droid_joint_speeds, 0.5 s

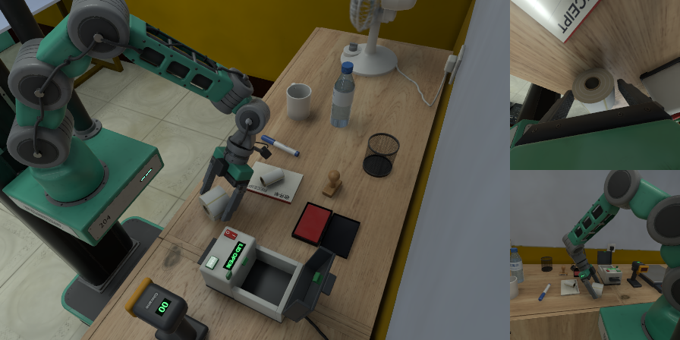R joints -40 28 18 94 36 67 -53, 384 135 38, -24 -50 -83, 89 -45 1, 98. Torso joints 501. Camera 774 -271 804, -34 55 -76, 89 46 -7

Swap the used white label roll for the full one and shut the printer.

[0.12, -0.41, 0.07, 0.20, -0.32, -0.10, 0.77, 0.02, 0.000]
